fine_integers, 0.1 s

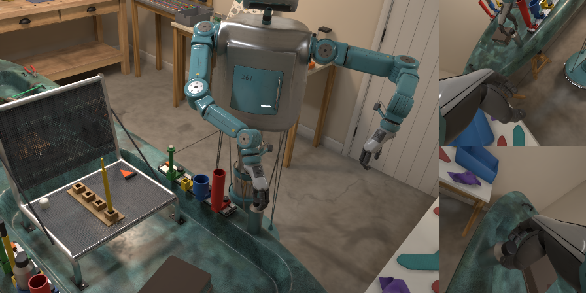R 549 90 121, 1 0 -100, 87 49 1, 41, tips 15 19 124, 23 74 125, 7 75 125. L 364 459 245, -24 20 -95, -73 61 31, 40, tips 15 -19 124, 24 -74 125, 6 -74 126. Base. Camera 1652 123 1066, -82 -14 -55, -21 98 6
54865,8974,12064,15831,27065,102,4079,1541,1861,12432,2349,7424,12522,662,7454,12539,36383,45885,24547,12639,-26981,-4300,3979,1538,-1920,12439,2351,-7417,12539,603,-7380,12557,0,0,0

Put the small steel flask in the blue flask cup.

54859,8969,12058,15830,27067,98,3328,1541,2261,12432,2349,7024,12522,662,6954,12539,36395,45891,24522,12639,-26981,-4301,3972,1553,-1975,12403,2356,-7423,12537,596,-7316,12511,4,-9,1
